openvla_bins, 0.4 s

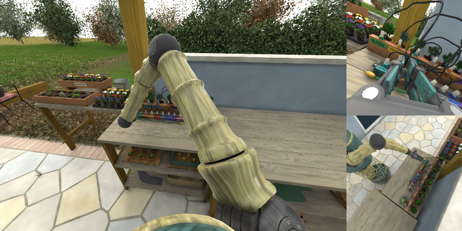R -291 -45 933, 3 -35 94, 99 -9 -6, 12. Base. Head -36 35. Camera 616, 0 -82 -57

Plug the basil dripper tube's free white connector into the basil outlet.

117 107 155 171 136 152 0 128 128 128 128 128
